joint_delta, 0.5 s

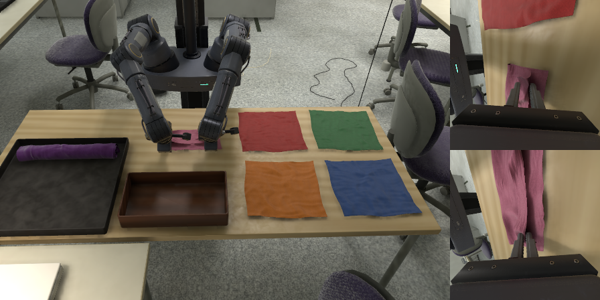R joints -1 83 20 41 -28 102 -65, 510 -83 24, -64 1 -76, 76 0 -64, 6. L joints -7 81 2 42 -12 100 -72, 508 85 25, -65 0 -76, 76 0 -65, 20. Torso joints 472. Base. Camera 1567 88 927, -74 4 -67, 4 100 1

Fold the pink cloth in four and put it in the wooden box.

R484532496409495543474514 L499534499412496545487500 B500500500
